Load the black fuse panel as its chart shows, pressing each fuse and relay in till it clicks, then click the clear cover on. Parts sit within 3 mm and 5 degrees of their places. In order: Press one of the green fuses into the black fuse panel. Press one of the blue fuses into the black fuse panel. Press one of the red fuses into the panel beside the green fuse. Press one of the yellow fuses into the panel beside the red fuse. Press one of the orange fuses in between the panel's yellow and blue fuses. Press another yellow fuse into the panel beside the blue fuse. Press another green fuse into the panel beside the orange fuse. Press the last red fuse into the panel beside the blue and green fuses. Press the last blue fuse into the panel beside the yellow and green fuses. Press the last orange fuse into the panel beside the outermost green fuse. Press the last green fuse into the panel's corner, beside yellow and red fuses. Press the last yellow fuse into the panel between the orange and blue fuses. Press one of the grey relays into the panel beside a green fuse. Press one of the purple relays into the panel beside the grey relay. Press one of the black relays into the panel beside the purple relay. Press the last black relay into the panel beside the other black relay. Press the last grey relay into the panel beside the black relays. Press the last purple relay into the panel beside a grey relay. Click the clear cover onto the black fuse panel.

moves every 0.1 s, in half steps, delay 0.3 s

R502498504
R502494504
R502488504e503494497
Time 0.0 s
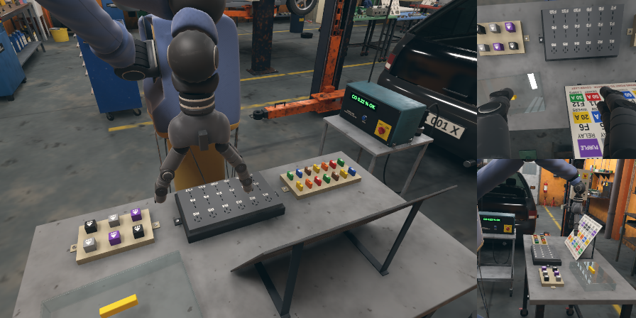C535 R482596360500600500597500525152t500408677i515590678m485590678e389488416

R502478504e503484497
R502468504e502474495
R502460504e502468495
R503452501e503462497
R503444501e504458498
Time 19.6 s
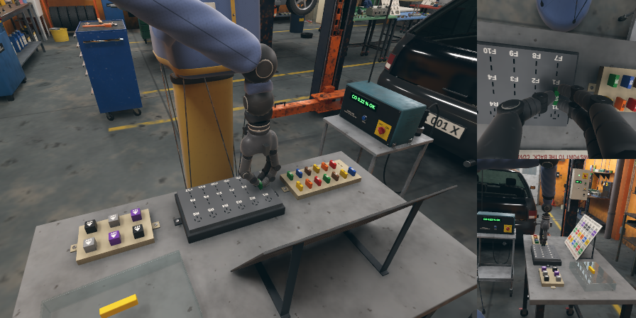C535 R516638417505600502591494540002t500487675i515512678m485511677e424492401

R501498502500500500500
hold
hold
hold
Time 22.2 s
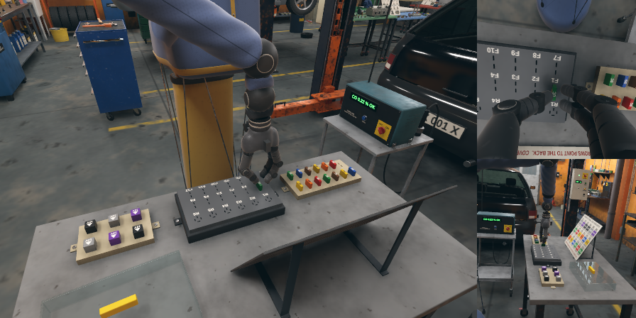C535 R518634418506600503591494541011t500483676i515517677m485516677e424489401

R604498534498502501500
R602498534e597514515
R599498533500502500500e594514518
R602498534e593516521
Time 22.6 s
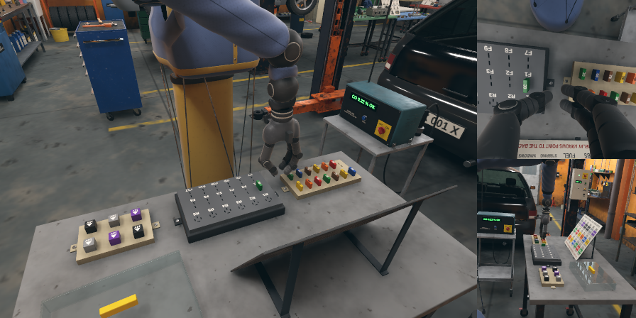C535 R535631423506600503591494540013t500482676i515517678m485517678e440488403

R602498534e593516525
R604498535499502498500
R602498534
R602498534e588518534
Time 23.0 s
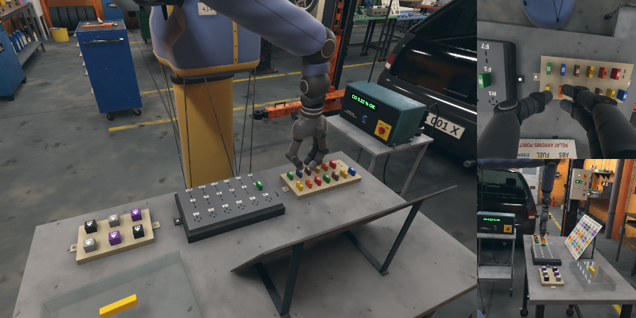C535 R556631430505600503592495539013t500482676i515517678m485517678e461491407

R599498533498502501500e588516539
R597502533e591520544
R587508530e578524541
R571514525e562528533
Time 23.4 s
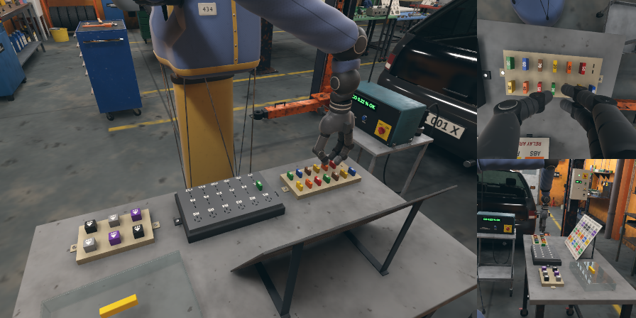C535 R578631437505600503592495538013t500482676i515517678m485517678e481494414

R550520519499502498500e547528527
R529524511
R513522505
R503516503
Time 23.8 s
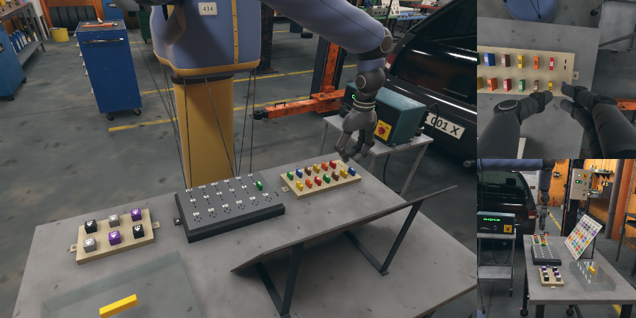C535 R596633443504600502593496538013t500482676i515517678m485517678e497498423

R501508502
R498502501
hold
hold
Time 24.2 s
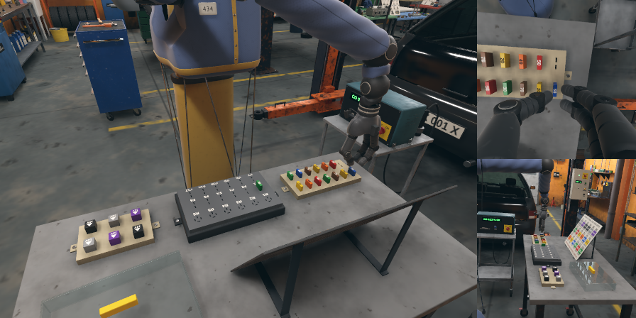C535 R601638444504600502593495537013t500482676i515517678m485517678e502502425

R501498502
hold
hold
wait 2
R500506500
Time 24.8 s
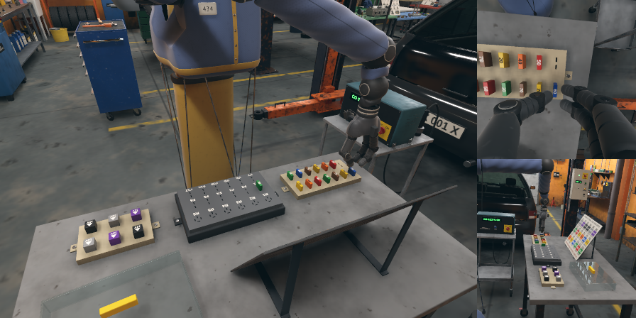C535 R601638444505600502593495537013t500482676i515517678m485517678e502503425

R500516500
R498524501
R498526501
R499524503
R500516504t500504500i500496500m500495500
R501508502t500505500i500495500
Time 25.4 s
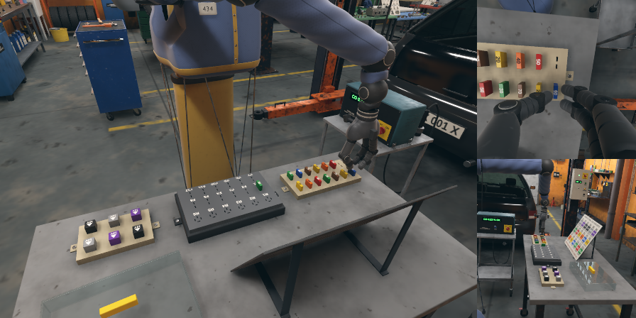C535 R601641443505600502593495537013t500482676i515517678m485517678e502505425

R501504502t500505500i500495500m500494500
Rt500499500i500495500m500498500
Rt500510496i500492497m500492497
Rt500521490i500485493m500484493
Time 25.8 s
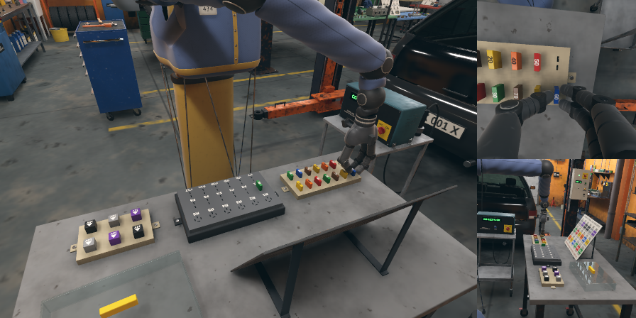C535 R601646443505600502593495537007t500485677i515515678m485514678e502508425

Rt500529484i500480489m500478489
R499496503m500478489
R499488503t500528485i500479490m500477489
R499478503
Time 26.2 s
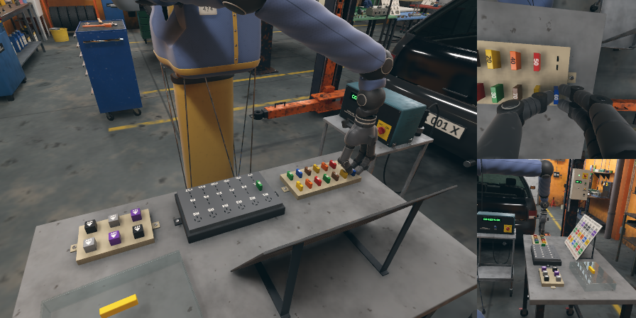C535 R601646443505600502593495537003t500486676i515512678m485512678e502508425

R498458501e495474498
R495438498e489458496
R472426491e466448483
R443428482e439446469
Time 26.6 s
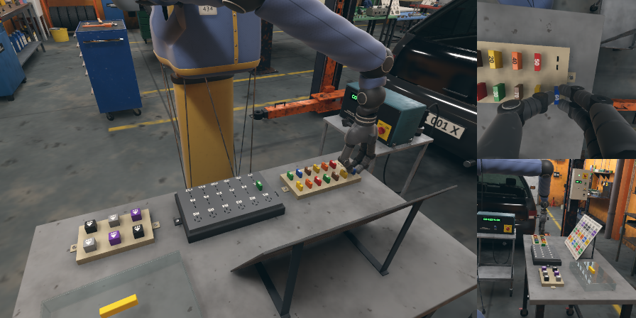C535 R601644443505600502593495537002t500487676i515512677m485512678e502507425

R416452475e422462459
R402474468e411476455
R395490467e407488455
R394496465e404488459
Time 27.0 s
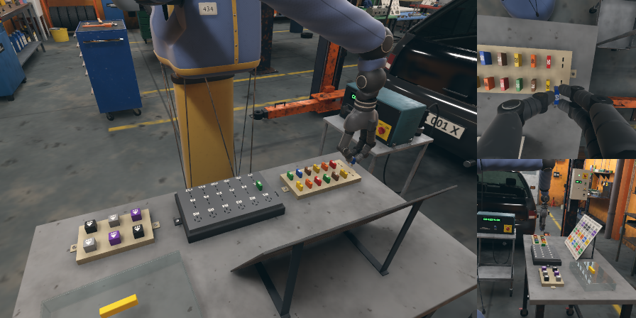C535 R595631441505600501593495537002t500487676i515512677m485512678e494496421

R395498467e404490463
R395500469e403490467
R397498468500500500500e403492472
R394498465e401490475
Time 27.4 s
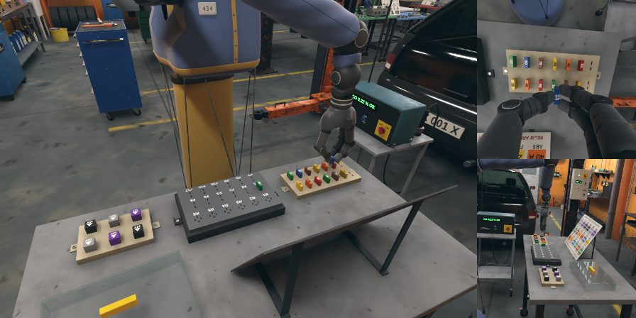C535 R573627434506600502593494537002t500487676i515512677m485512678e475491412

R396498466e402492479
R396498466e399494483
R396498466e399496487
R395498469e399496492
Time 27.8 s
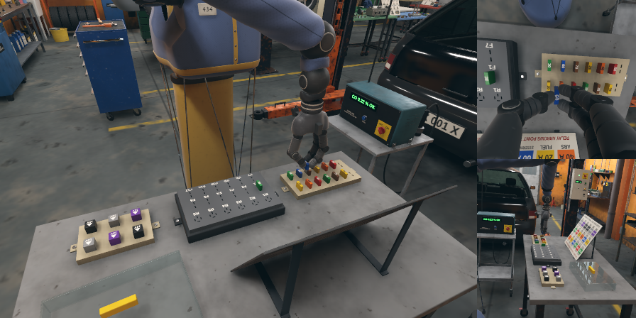C535 R551627426506600501593494537002t500487676i515512677m485512678e453488405

R395498467e394496494
R397498468e398496499
R396498466m500476488e398496503
R396498466e395500507
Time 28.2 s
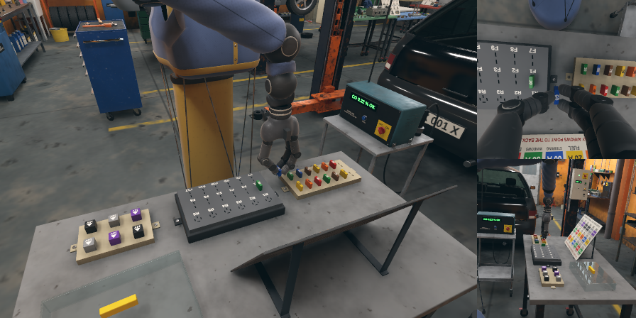C535 R528627418506600502593494537002t500487676i515512677m485512678e431486402

R397498468e399498511
R397498468e397504515
R402498468e384530516
R410500473e396536517
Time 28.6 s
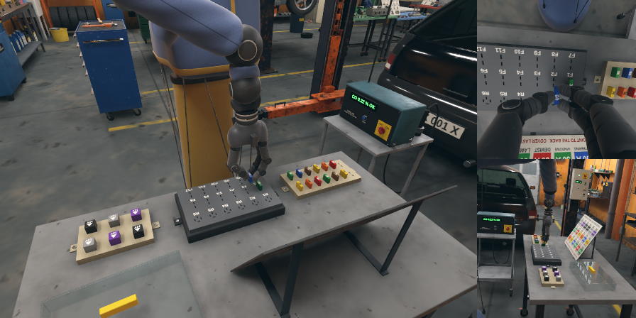C535 R505628410506600502593493537002t500487676i515512677m485512678e408485402

R426510477
R449516484
R474522492
R493522499e484534499
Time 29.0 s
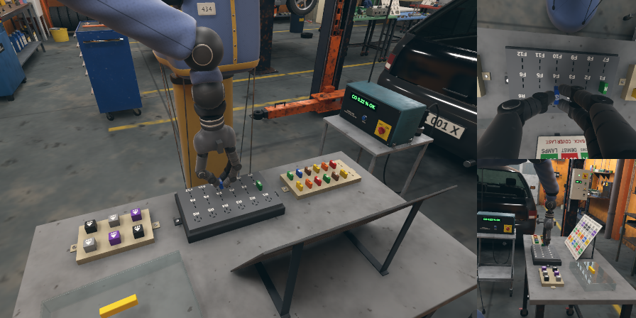C535 R484628403507600502593493537002t500487676i515512677m485512678e385489406

R502516504e486540498
R500510504e488534499
R501502502
hold
